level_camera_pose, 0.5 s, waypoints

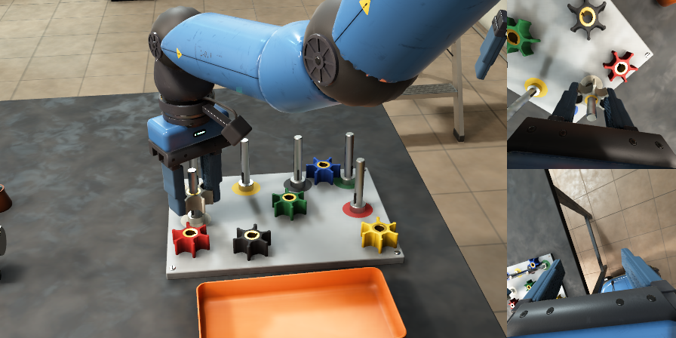R 355 400 902, -18 94 29, 98 20 -5, 94. L -93 521 795, 0 100 0, -81 0 -59, 44. Camera 571, -1 52 86, 100 3 0
R589600475482594529598520495094 L477630449500600500419500441044

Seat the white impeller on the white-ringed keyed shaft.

L477632449500600500419500441034
